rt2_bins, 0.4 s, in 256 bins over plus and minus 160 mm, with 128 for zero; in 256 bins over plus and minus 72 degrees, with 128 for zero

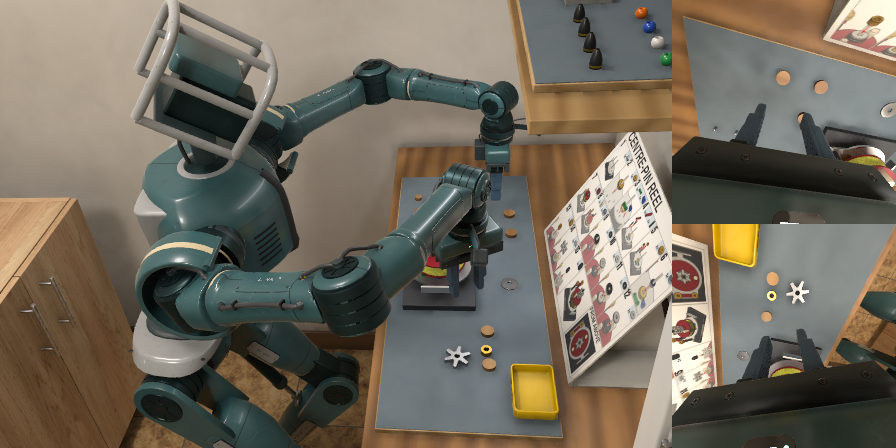R 470 -72 148, 1 0 -100, -90 -44 -1, 35. L 537 295 96, -1 -1 -100, 0 -100 1, 50. Base. Camera 452 -965 976, -17 78 -60, 99 13 -11

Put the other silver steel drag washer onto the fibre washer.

0 149 59 107 129 129 69 173 135 55 118 128 128 128 140 128 128 128
